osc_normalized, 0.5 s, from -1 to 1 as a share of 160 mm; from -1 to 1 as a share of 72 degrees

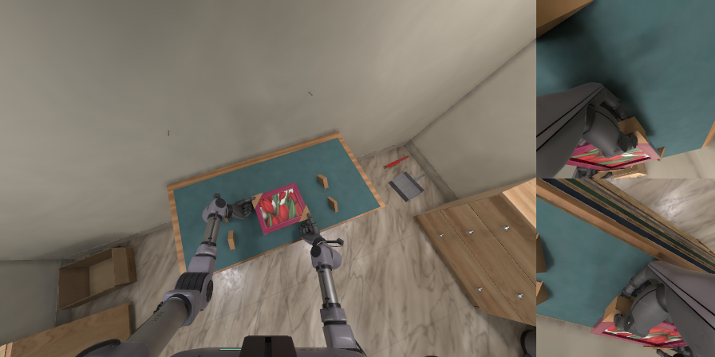R 390 -193 64, 97 23 -4, -9 20 -98, 10, tips 16 27 124, 22 60 125, 5 45 63, -12 43 56, -28 41 51. L 475 75 62, 49 -87 -3, 18 7 98, 10, tips 16 -27 124, 22 -60 125, 5 -44 63, -12 -43 56, -28 -40 51. Base. Head 0 67. Camera 218 0 957, 39 0 -92, 0 -100 0

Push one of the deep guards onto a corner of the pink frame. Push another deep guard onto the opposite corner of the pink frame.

[0.008, 0.015, -0.001, 0.000, 0.000, 0.000, 0.74, -0.009, -0.085, 0.017, 0.006, 0.083, 0.026, 0.000, 0.000, 0.000, 0.000, 0.000, 0.000, 0.000, 0.000, 0.000, -0.007, -0.018, -0.002, 0.000, 0.000, 0.000, 0.73, -0.006, 0.087, 0.017, 0.006, -0.081, 0.025, 0.000, 0.000, 0.000, 0.000, 0.000, 0.000, 0.000, 0.000, 0.000, 0.000, 0.000, 0.000, 0.000, 0.000]
